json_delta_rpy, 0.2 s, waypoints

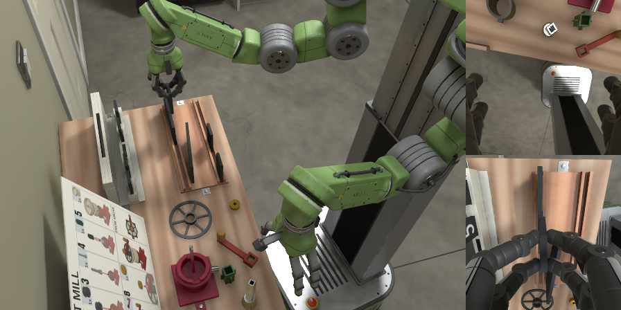R 453 -378 1049, -1 0 -100, -99 13 1, 2, tips 18 -9 146, 18 10 147, -18 9 147, -18 -9 147. L 406 217 1085, 0 0 -100, 0 -100 0, 126, tips 18 74 147, 18 -74 147, -18 -74 147, -18 74 147. Base. Camera 711 542 2009, -27 -53 -80, -90 43 2

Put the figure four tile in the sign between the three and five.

{"right": {"position": {"x": 47.0, "y": 14.1, "z": -0.4}, "rotation": {"roll": -0.1, "pitch": -0.2, "yaw": -0.6}, "grip": 0.00, "thumb": {"thumb_x": 0.0, "thumb_y": 12.6, "thumb_z": -6.0}, "index": {"index_x": 0.0, "index_y": -18.9, "index_z": -9.5}, "middle": {"middle_x": 0.0, "middle_y": -20.8, "middle_z": -10.5}, "ring": {"ring_x": 0.0, "ring_y": 21.2, "ring_z": -10.6}}, "left": {"position": {"x": 0.0, "y": 0.1, "z": -0.1}}}
